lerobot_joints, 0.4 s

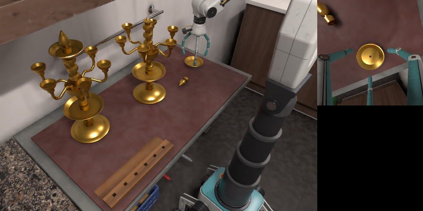R joints 91 46 -124 108 80 -58 115, 528 -239 57, 0 0 -100, 63 -78 0, 123, tips 0 -68 199, 59 34 199, -59 34 199. Torso joints 535. Base. Camera -116 705 791, 50 -51 -70, -71 -70 1
{"j1.pos": 91.1, "j2.pos": 46.2, "j3.pos": -124.0, "j4.pos": 107.6, "j5.pos": 79.5, "j6.pos": -58.3, "j7.pos": 115.4, "grip.pos": 71, "thumb_x.pos": 0.0, "thumb_y.pos": -67.8, "thumb_z.pos": 199.1, "index_x.pos": 59.3, "index_y.pos": 34.1, "index_z.pos": 199.1, "middle_x.pos": -59.0, "middle_y.pos": 34.1, "middle_z.pos": 199.2, "t1.pos": 535.2, "forward.pos": 0.0, "left.pos": 0.0, "turn_left.pos": 0.0}

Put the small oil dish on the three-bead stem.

{"j1.pos": 89.9, "j2.pos": 46.4, "j3.pos": -123.0, "j4.pos": 107.6, "j5.pos": 78.3, "j6.pos": -59.1, "j7.pos": 115.8, "grip.pos": 71, "thumb_x.pos": 0.0, "thumb_y.pos": -68.0, "thumb_z.pos": 199.0, "index_x.pos": 59.6, "index_y.pos": 34.1, "index_z.pos": 199.1, "middle_x.pos": -59.3, "middle_y.pos": 34.2, "middle_z.pos": 199.2, "t1.pos": 536.1, "forward.pos": 0.0, "left.pos": 0.1, "turn_left.pos": 0.0}
